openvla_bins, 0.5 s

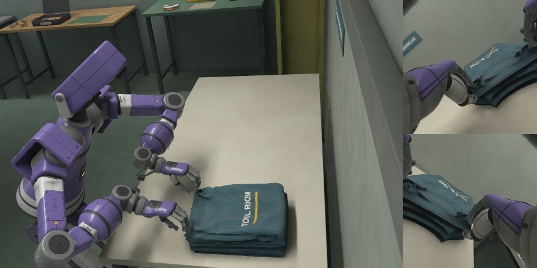R -72 312 1422, 56 76 34, 81 -41 -43, 26, tips 15 26 124, 21 67 126, 4 67 125, -12 68 122. L -37 208 1592, 55 77 32, -80 39 45, 24, tips 15 -28 125, 21 -67 126, 4 -67 125, -12 -67 122. Base. Camera 1858, -13 -86 -50

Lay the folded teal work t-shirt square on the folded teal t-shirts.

119 126 129 131 120 142 68 128 128 128 128 128 128 128 128 128 128 128 128 119 127 129 131 120 141 69 128 128 128 128 128 128 128 128 128 128 128 128 128 128 128
